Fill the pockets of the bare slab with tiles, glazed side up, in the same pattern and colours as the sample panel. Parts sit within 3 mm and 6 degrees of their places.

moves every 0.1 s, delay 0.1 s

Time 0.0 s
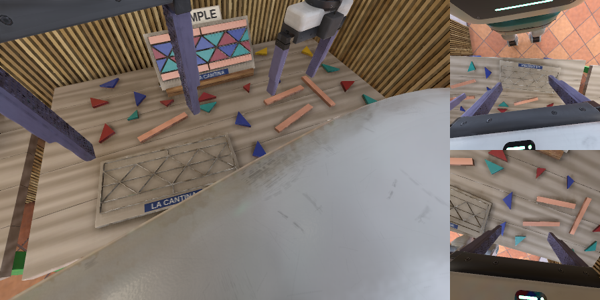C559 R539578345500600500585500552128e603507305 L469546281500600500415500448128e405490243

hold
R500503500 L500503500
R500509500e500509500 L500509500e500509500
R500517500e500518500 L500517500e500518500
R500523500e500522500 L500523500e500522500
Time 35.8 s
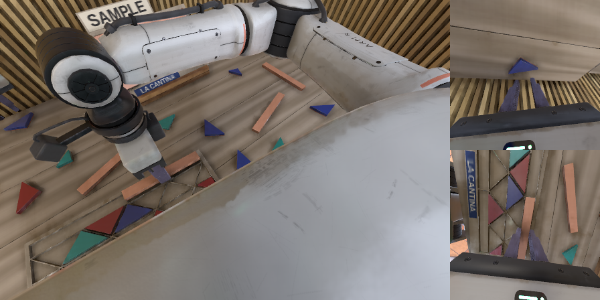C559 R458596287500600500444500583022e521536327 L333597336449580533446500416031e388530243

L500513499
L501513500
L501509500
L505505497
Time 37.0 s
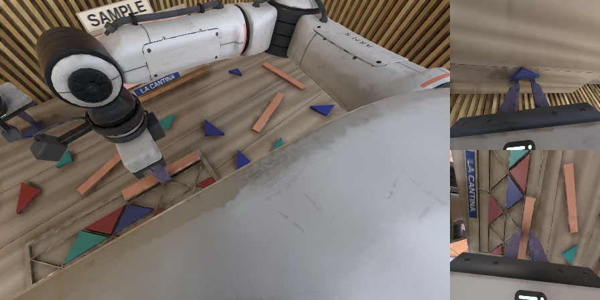C559 R458596287500600500444500583022e521536327 L348602327449579533446500416031e381525233

L520501487
L514501490
L509500494
L504496498
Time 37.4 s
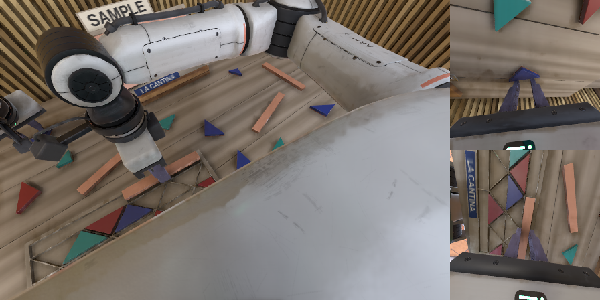C559 R458596287500600500444500583022e521536327 L357602321449579533446500416031e379522229

L500490500500499499500
L499481500501498498500e501489499
L500475500501495496528
L503476498504486489500
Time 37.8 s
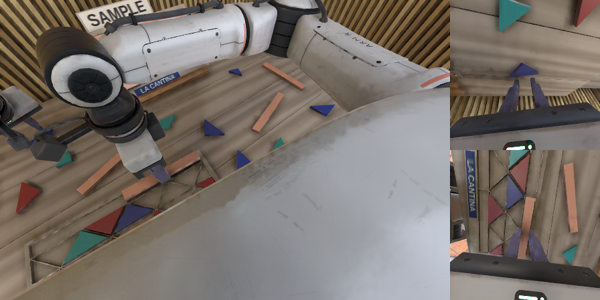C559 R458596287500600500444500583022e521536327 L358596320450580532448502415031e379518228

L504481498506477482500
L505489496507469478500
L507497496507463476500
L507501495505460476500
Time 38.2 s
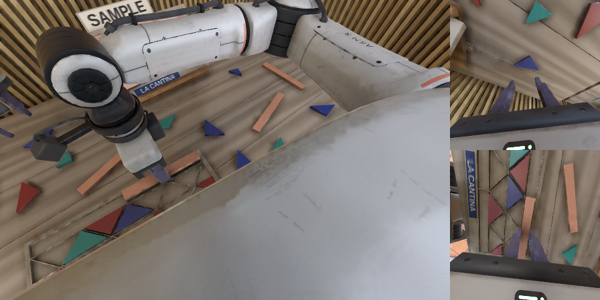C559 R458596287500600500444500583022e521536327 L360589319463590523487520403059e380518229

L507502495502460478500
L508503495500459480500
L508505496498459481500
L507511496496463484500
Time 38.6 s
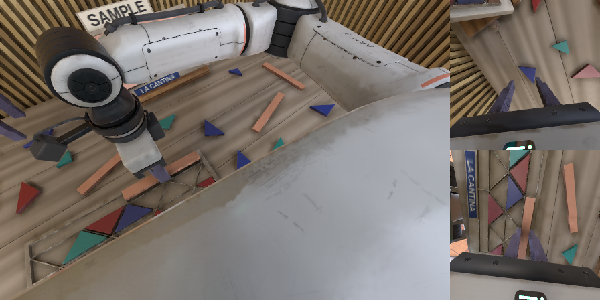C559 R458596287500600500444500583022e521536327 L363590317485598509553516417059e384522237

L505518497496469488500
L503522497497479493500
L501521498498490497500
L500513500499497499500
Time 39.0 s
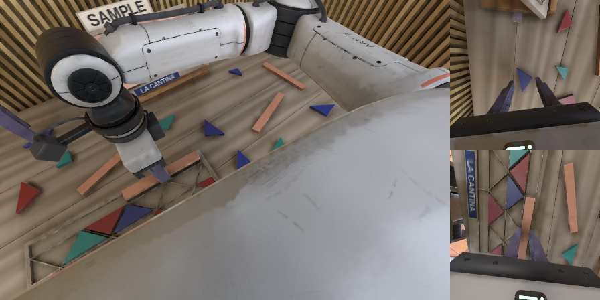C559 R458596287500600500444500583022e521536327 L365598315500600500583500445059e388528243

hold
L500500500
hold
hold
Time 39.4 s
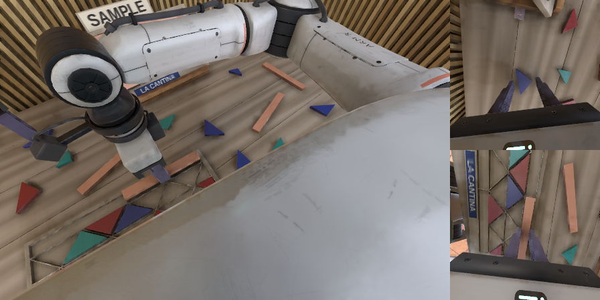C559 R458596287500600500444500583022e521536327 L365601315500600500584500446059e388529244

R496500498 L500504500
R492500496 L500507500
R494503496 L500507499
R498506498 L500504500
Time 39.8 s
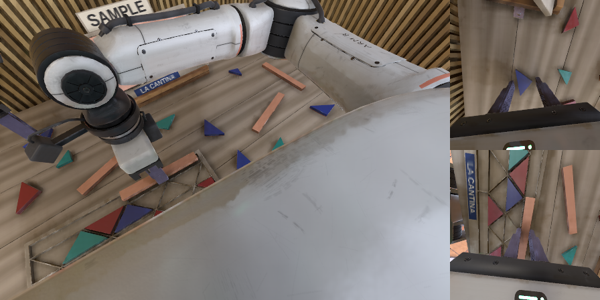C559 R456596286500600500444500583022e518536326 L365602315500600500584500445059e388530244

R500508500
R501508500
R500505500
R500503500500500500510 L500500500500500500460
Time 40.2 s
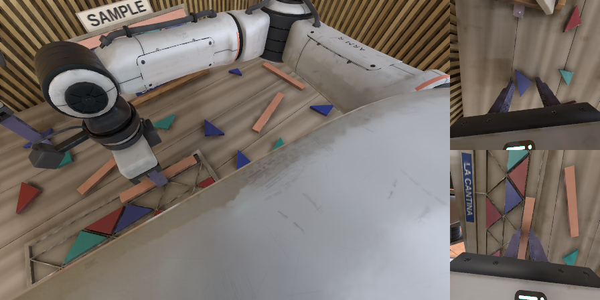C559 R456599285499600500445500583022e519538327 L365603315500600500584500445059e388530244

R500502500500500499507 L500500500500500500460
L500500500500500500460
hold
L499500500500500500460
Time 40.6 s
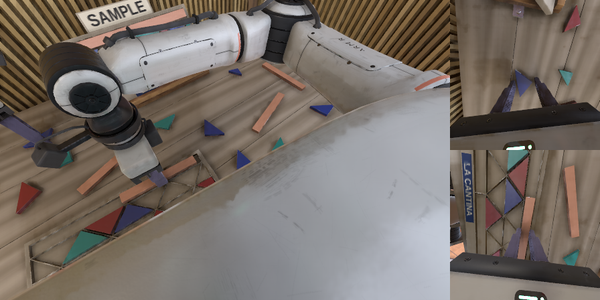C559 R456599285499600499444500583026e519538327 L365603315500600500584500445042e388530244

L500500500500500500490
R501498501 L501498500500500500490
R503490503500501500500 L503486499500500500490
R507481507500503500510 L507474497500501500500
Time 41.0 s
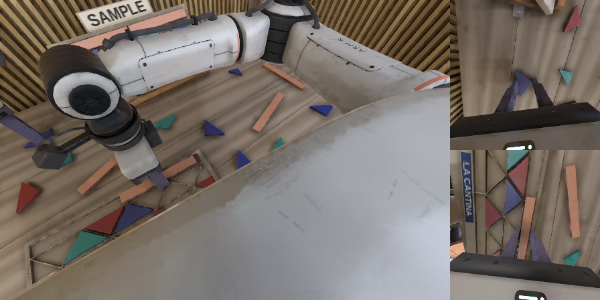C559 R456599285500600500444500583029e519538327 L366603315500600500584500445041e388530244

R517479518500507500500 L519471491500503500500
R528483531500512500500 L532476485500504500500e485478477
R537490541500516500500 L542485482500504499500
R541495545500519500500 L547493479499505499500
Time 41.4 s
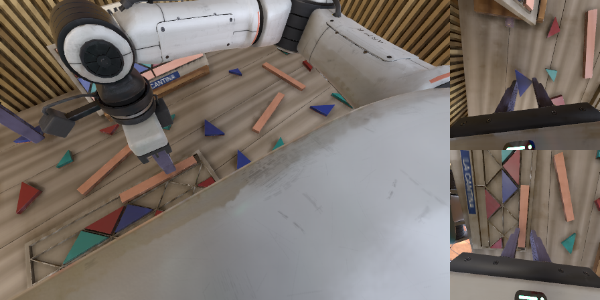C559 R466591296499600500457500590039e535534332 L376591311499600501581501442041e382520234

R543499547500519499500 L549498478499505499500
R543500547500519499500 L550500478499505499500
R543500547500519499500 L550501478499505499500
R542500547501519499500e551498493 L549500479499506499500
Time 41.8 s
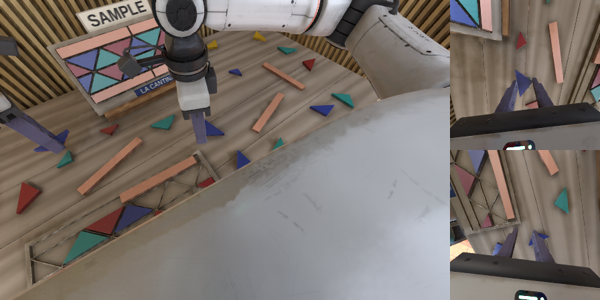C559 R484590317499600499485500599039e560535332 L397590301499600500577501436041e379517228

R542500547501519499500e547497490 L549500479499506499500
R543500548500519499500e541496489 L550501478500505499500
R543500548500519499500 L550501478500505499500e505495505
R542499547501519500500 L549500479499505499500e507492509
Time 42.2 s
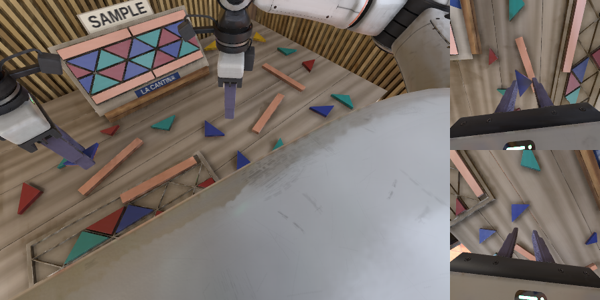C559 R501590335500600499510501599039e575534329 L416590293499600501572501430041e379516228

R542499548501519500500 L549499479499505499500e509490512
R543501548500520499500 L550501478499506499500
R543501547501520499500 L549500479500506499500
R543501547501519500500 L549500479500505499500
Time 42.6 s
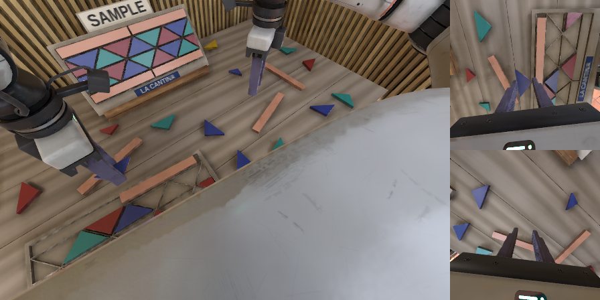C559 R522590359500600499543501590039e588533323 L440590282499600500565500424041e385511235

R542501548501519500500 L549500479500505499500
R541504547501519499500 L548502479499505500500
R538511543501517499500 L543506481499505500500
R532517536501514499500 L536510484500504499500
